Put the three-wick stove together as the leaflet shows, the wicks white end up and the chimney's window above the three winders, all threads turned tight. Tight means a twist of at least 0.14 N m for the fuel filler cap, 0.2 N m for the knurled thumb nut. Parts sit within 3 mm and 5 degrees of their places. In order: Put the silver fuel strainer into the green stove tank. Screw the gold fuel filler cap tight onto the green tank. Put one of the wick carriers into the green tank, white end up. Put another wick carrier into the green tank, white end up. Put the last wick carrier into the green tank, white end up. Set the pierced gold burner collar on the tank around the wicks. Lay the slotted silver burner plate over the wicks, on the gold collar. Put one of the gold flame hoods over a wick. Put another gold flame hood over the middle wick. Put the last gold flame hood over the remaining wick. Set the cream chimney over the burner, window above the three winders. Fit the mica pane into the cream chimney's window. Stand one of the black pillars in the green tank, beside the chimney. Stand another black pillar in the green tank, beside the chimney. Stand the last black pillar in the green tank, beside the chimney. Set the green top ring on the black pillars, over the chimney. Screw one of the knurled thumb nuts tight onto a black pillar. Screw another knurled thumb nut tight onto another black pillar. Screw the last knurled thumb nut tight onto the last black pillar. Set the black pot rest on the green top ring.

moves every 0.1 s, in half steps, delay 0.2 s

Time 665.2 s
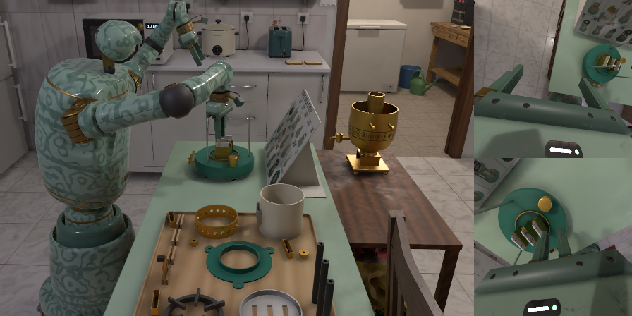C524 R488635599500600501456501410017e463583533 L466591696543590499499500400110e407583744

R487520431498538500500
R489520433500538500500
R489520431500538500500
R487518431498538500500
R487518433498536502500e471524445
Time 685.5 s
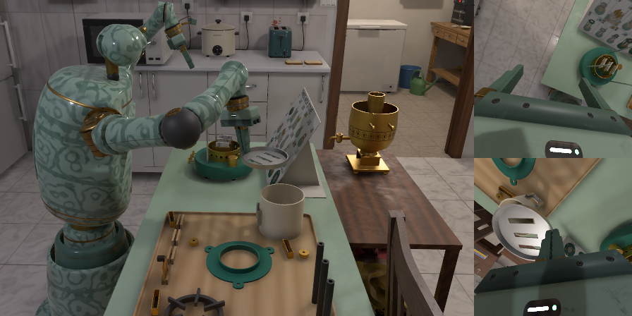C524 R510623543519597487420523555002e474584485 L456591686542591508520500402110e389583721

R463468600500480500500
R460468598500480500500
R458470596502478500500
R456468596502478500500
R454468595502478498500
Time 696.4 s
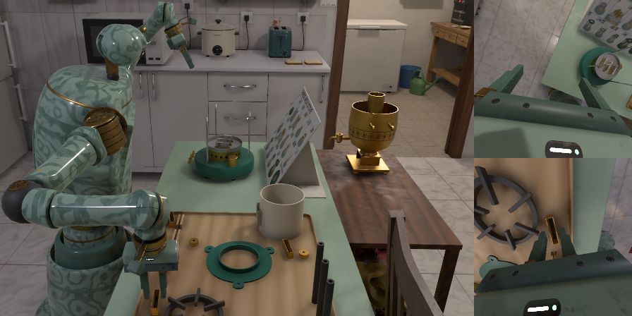C524 R461667437501600501400501492026e390617453 L456591686542590508520500402110e389583721

R500516500
hold
hold
R498498500500500500474
hold
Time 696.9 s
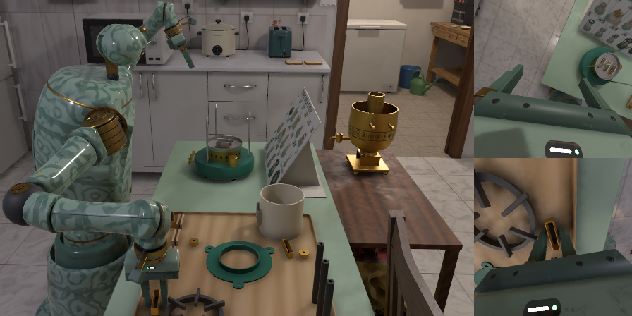C524 R461672437501600501400501492026e390619453 L456591686542590508520500402110e389583721

hold
R500500500
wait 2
R500484500
R500466500500498500500
R503440506500492500500e507478495
R512422515500486500500e515470492
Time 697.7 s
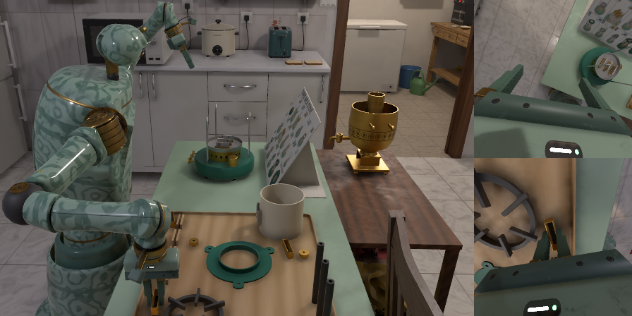C524 R461670437501600501400501492014e390618453 L456591686542590508520500402110e389583721

R530422532500482500500e531470490
R547432548500480502500e549470488
R561452565500480502500e559478486
R568470574500480500500e571486489
R569484578500480498500e574492492
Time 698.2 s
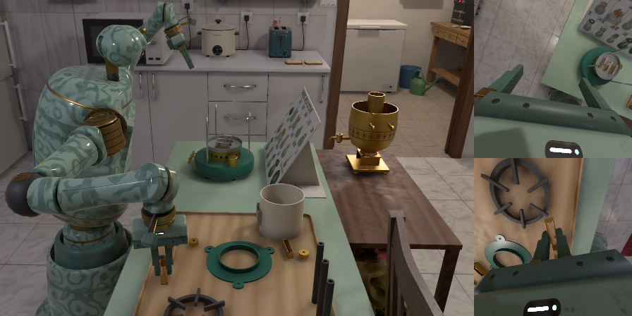C524 R466654442501600500402501481014e396611451 L456591686542590508520500402110e389583721

R571492582500480500500e576496496
R567492584502480500500e581492502
R561492585502478500500
R556492590500478498500
R550492592500480498500
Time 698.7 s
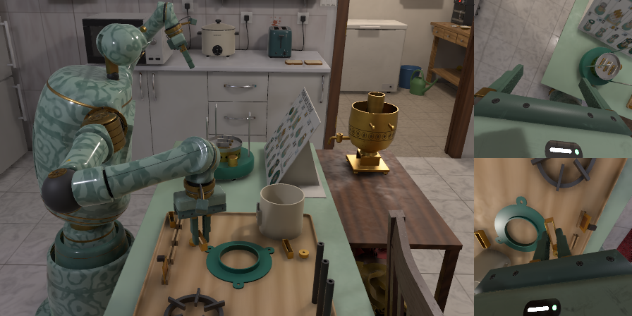C524 R486648465500600500408500461014e417608449 L456591686542591508520500402110e389583721

R545492595502480498500
R541494598502480500500
R537494600502480500500
R533492601502480500500
R529492601500480498500e574482539
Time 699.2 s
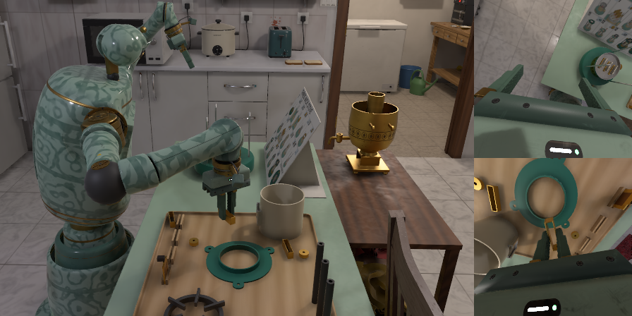C524 R499646488500600500416500445014e439604454 L456591686542590508520500402110e389583721

R525492602500480498500
R520492604502478500500
R516494605502478500500
R510494606502480500500
R503492604502480500500
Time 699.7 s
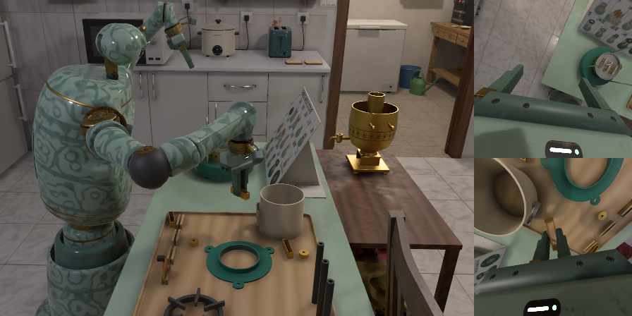C524 R507644518500600500430500429014e459601465 L456591686542590508520500402110e389583721

R500492605502480500500
R498494605502480500500
R496494605500480500500
R490492606500480498500
R483492605502480498500
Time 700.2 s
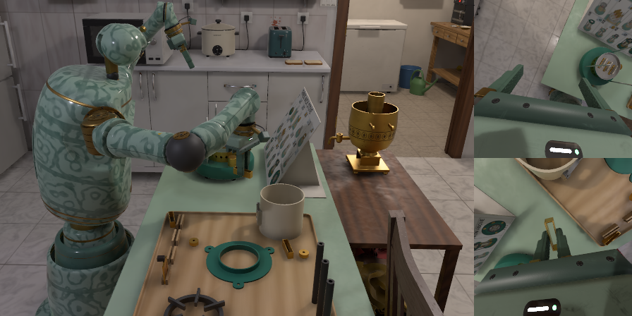C524 R509642547500600500445500417014e476598483 L456591686542590508520500402110e389583721

R479492604502480500500
R473492600502480500500
R468492599502480500500
R465492599502478500500
R461492600502478500500
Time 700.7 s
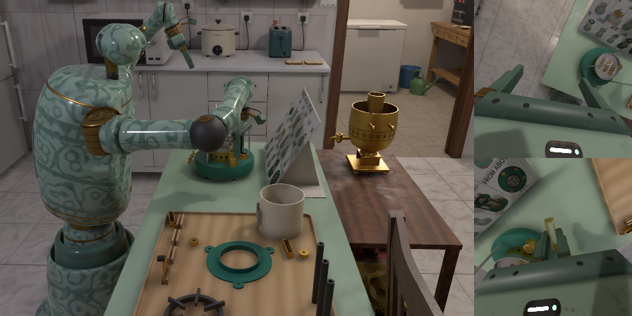C524 R504641576500600500462499408014e487596506 L456591686542591508520500402110e389583721

R460492598502480500500e508498590
R462492594502482500500e501500589
R468494577502484500500e496496577
R475494558502488498500e494494559
R486496532502492498500
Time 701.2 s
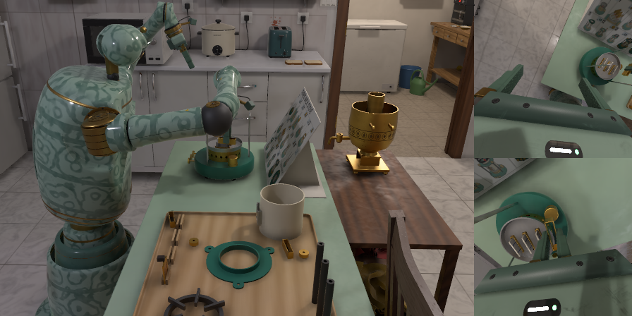C524 R494639603499600500480500402014e489594531 L456591686542591508520500402110e389583721

hold
hold
hold
hold
hold
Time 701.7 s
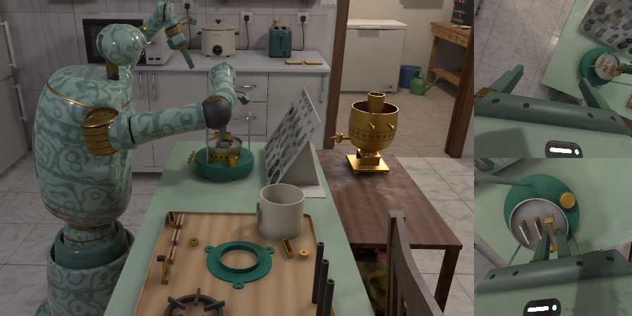C524 R490639611500600500486500401014e489593539 L456591686542591508520500402110e389583721

R500504498498502502500
R498508498
R498514500
R498520500
R498524498
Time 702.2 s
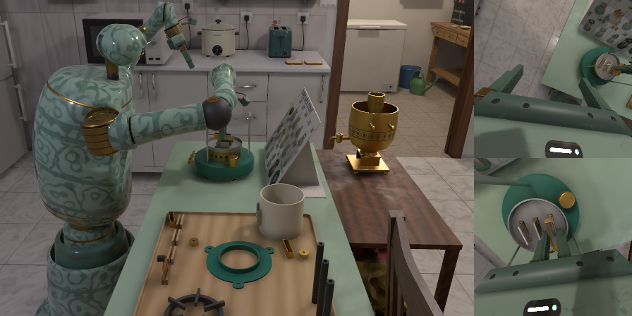C524 R490640611499600500486500401014e489594539 L456591686542590508520500402110e389583721

R500524498
R500524500
R500522500
R498516498
R500510498
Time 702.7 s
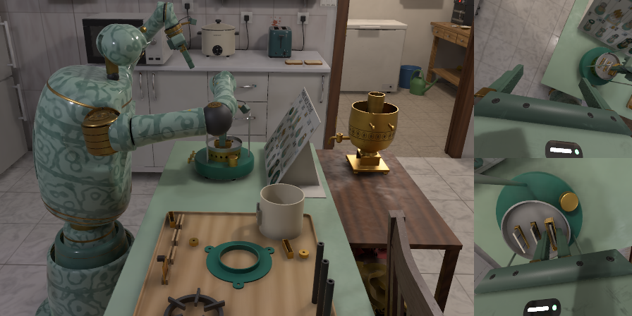C524 R490647611499600500486500401014e489598539 L456591686542591508520500402110e389583721

hold
hold
hold
R500502500500500500510
R500502500500500500508
R498500500
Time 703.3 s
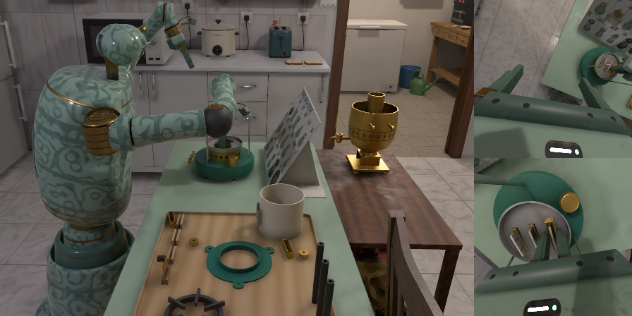C524 R490649611499600500485500401014e489599539 L456591686542590508520500402110e389583721

hold
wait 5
R498498498
hold
R498498500
hold
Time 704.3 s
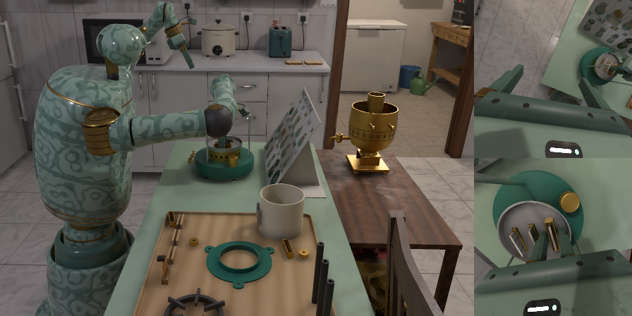C524 R490649611499600500485499401022e489600539 L456591686542590508520500402110e389583721

hold
R500486500500500500504
R500472498
R503464492500504500500
R507464477500510500500
R519468447500516500500e504490451
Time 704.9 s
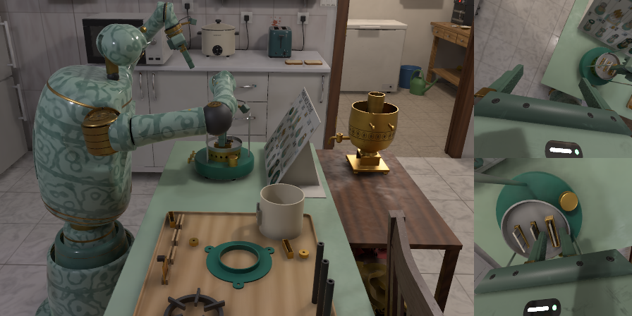C524 R490646611499600500486500401026e489598539 L456591686542591508520500402110e389583721

R532474419500524500500
R540482402500528500500
R541488396500528500500
R541492396500528500500
R539494398498528500500
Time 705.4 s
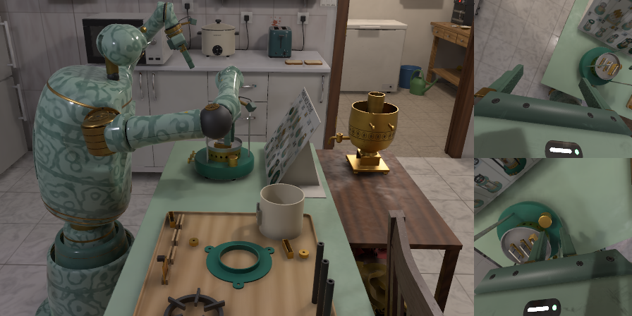C524 R498638592500600500466500406026e489594523 L456591686542590508520500402110e389583721

R541494396498528500500e479506418
R541494396500528500500
R541494396500528500500
R541494396498528500500
R539494398498528500500
